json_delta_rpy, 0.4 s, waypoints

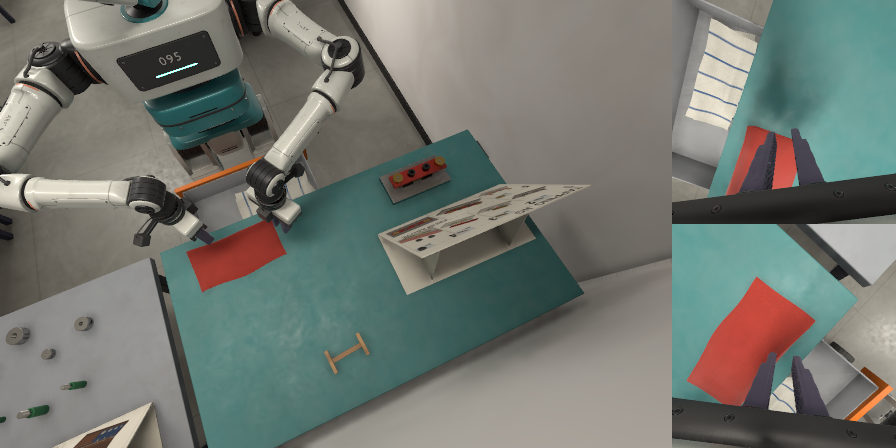R 445 -130 922, 3 3 -100, -86 -51 -4, 24. L 504 79 924, 0 -6 -100, 86 51 -3, 24. Base. Camera 858 108 1758, -33 12 -94, 41 91 -2

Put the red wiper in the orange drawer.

{"right": {"position": {"x": 5.3, "y": 35.1, "z": 3.1}, "rotation": {"roll": -2.1, "pitch": -2.0, "yaw": 16.2}}, "left": {"position": {"x": 31.6, "y": 15.8, "z": 2.2}, "rotation": {"roll": 1.5, "pitch": 0.5, "yaw": 16.7}}, "base": {"forward": -0.4, "left": 0.0, "turn_left": 0.0}}
